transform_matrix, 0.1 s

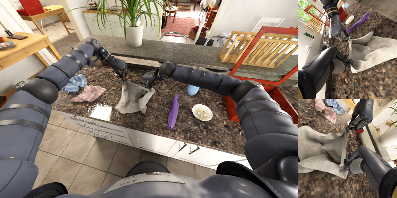R 580 -48 90, 12 -2 -99, 72 69 7, 0, tips 13 39 125, 25 47 125, 5 50 126, -10 43 56, -22 42 51. L 649 110 126, 9 -6 -99, 23 97 -3, 0, tips 16 -47 123, 26 -51 126, 5 -41 122, -10 -43 56, -22 -41 51. Base. Head -6 52. Camera 125 -8 546, 62 -6 -78, -10 -100 0
right matrix: -0.684 0.720 0.115 0.580 0.724 0.690 -0.016 -0.048 -0.091 0.072 -0.993 0.090; gripper: 0.000; thumb: 0.013 0.039 0.125; index: 0.025 0.047 0.125; middle: 0.005 0.050 0.126; ring: -0.010 0.043 0.056; little: -0.022 0.042 0.051
left matrix: -0.970 0.226 0.094 0.649 0.222 0.973 -0.057 0.110 -0.104 -0.035 -0.994 0.126; gripper: 0.000; thumb: 0.016 -0.047 0.123; index: 0.026 -0.051 0.126; middle: 0.005 -0.041 0.122; ring: -0.010 -0.043 0.056; little: -0.022 -0.041 0.051
base: 0.000 0.000 0.000
head: -0.099 0.902

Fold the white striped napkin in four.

right matrix: -0.684 0.720 0.116 0.584 0.723 0.690 -0.016 -0.049 -0.092 0.074 -0.993 0.087; thumb: 0.016 0.056 0.119; index: 0.022 0.041 0.122; middle: 0.006 0.042 0.121; little: -0.021 0.042 0.051
left matrix: -0.970 0.225 0.095 0.653 0.221 0.974 -0.057 0.108 -0.106 -0.034 -0.994 0.122; thumb: 0.016 -0.058 0.119; index: 0.022 -0.040 0.122; middle: 0.005 -0.040 0.122; little: -0.021 -0.041 0.051
